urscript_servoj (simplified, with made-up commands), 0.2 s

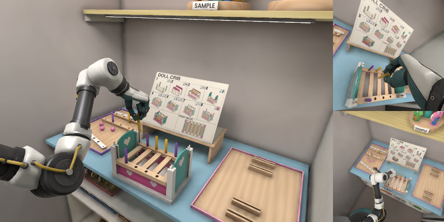R joints 30 36 102 7 -98 43, 510 -486 266, 7 -5 -100, 67 -73 8, 4, tips 14 37 125, 24 56 125, 7 55 125, -10 41 61, -22 40 55. Torso joints 351. Base. Camera -184 -667 601, 91 10 -40, 12 -99 3
servoj([0.5210, 0.6210, 1.7774, 0.1207, -1.7161, 0.7475])
rq_move(245)
set_thumb([0.014, 0.037, 0.125])
set_index([0.024, 0.056, 0.125])
set_middle([0.007, 0.055, 0.125])
set_ring([-0.010, 0.041, 0.061])
set_little([-0.022, 0.040, 0.055])
set_torso([0.351])
set_base([0.000, 0.000, 0.0000])

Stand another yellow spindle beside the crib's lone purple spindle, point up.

servoj([0.4468, 0.6684, 1.8403, 0.1533, -1.7417, 0.8279])
rq_move(255)
set_thumb([0.015, 0.042, 0.123])
set_index([0.023, 0.053, 0.125])
set_middle([0.007, 0.053, 0.124])
set_little([-0.021, 0.040, 0.055])
